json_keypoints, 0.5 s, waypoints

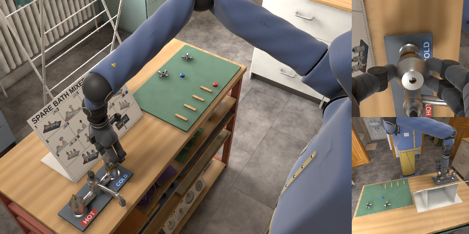R 762 136 132, -1 -1 -100, -98 22 1, 40, tips 0 -31 176, 15 31 178, -15 32 178. Base. Camera 175 694 1192, 33 -58 -74, -88 -48 -1
{"arm": {"points": [763.3, 137.1, 252.4, 791.2, 129.7, 132.1, 732.6, 142.8, 132.7], "thumb": [0.0, -31.1, 175.8], "index": [15.2, 31.2, 177.9], "middle": [-15.2, 31.8, 177.9]}, "base": [0.0, 0.0, 0.000]}

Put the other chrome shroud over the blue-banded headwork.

{"arm": {"points": [762.6, 135.9, 239.0, 784.5, 130.8, 119.0, 740.2, 141.4, 119.1], "thumb": [0.0, -3.4, 166.0], "index": [15.2, 8.3, 170.9], "middle": [-15.2, 8.0, 170.9]}, "base": [0.1, 0.1, 0.000]}
